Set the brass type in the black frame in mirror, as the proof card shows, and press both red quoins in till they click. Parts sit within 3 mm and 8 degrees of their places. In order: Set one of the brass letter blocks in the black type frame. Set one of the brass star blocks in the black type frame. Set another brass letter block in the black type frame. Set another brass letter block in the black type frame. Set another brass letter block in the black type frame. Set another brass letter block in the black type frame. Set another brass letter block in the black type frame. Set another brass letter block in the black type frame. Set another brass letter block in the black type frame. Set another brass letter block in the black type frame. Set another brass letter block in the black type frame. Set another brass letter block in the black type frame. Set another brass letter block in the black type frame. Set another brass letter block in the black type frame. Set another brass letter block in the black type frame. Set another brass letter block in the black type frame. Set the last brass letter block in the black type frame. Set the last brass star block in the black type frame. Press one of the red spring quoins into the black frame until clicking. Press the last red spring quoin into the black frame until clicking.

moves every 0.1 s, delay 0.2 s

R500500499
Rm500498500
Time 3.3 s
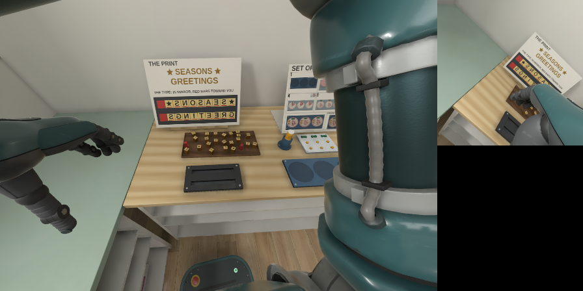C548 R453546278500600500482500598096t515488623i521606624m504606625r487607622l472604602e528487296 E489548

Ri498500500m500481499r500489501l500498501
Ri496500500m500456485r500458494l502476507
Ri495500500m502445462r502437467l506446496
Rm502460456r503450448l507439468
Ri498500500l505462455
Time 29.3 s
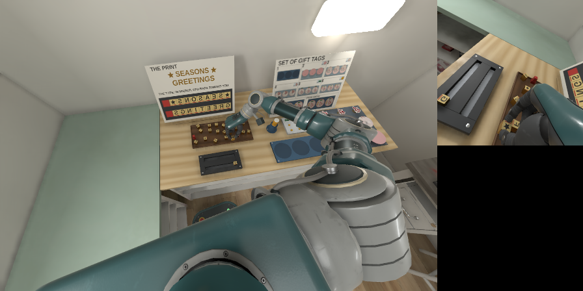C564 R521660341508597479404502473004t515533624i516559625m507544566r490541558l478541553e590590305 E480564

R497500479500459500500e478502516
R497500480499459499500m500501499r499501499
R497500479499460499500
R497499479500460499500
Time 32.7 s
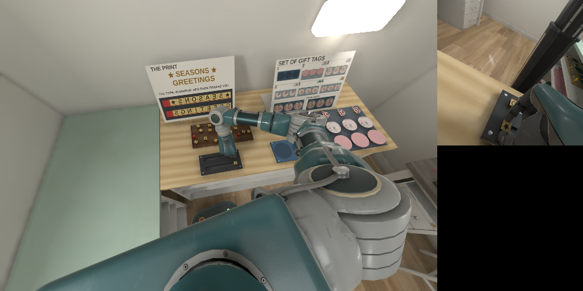C564 R523666326522598503513500401009t516530624i516562626m507545563r490543556l478542551e573594315 E480564

R530493560500517510500i500505500m499499508r500498507l500499504
R528499557501516510500m499500505l500499503
R521506543502512508500m500501504r500500503l500500502
R513511526502507505500m500500502r500500502
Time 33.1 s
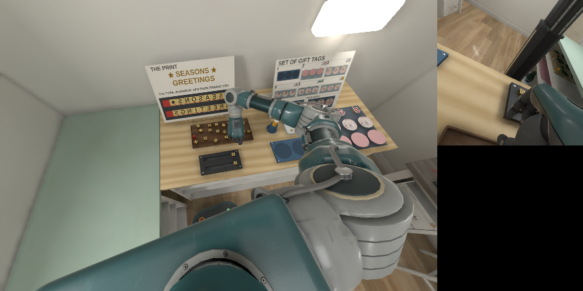C564 R533662347510600499493500400017t515525624i515569626m506543569r490541562l478540555e576589316 E480564

R505509511501503502500m500500502r500500502l501500502
Rm500500502r500500502
Rm500500502l501500502
R500499498501500500500m500500502r500500501
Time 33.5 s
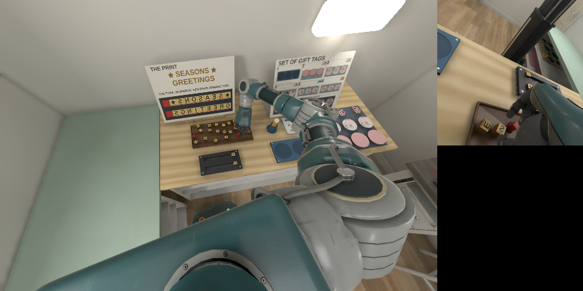C564 R537665357503600499484500401017t515525624i515569626m506544572r490541565l478540558e573589317 E480564

R500500498
hold
hold
hold
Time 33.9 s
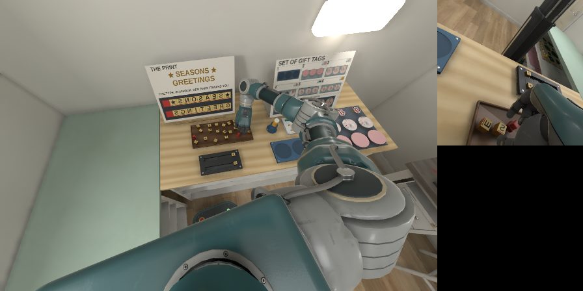C564 R538665357503600500484501401017t515525624i515569626m506543574r490541566l479540559e574589317 E480564

R499503499500499500500t500504500i500494499l500499501
R499507500500498500500
R500510500t500504500i500495500e492501503
R500510499t500504500i500496500e494501503
R500506498i500496500
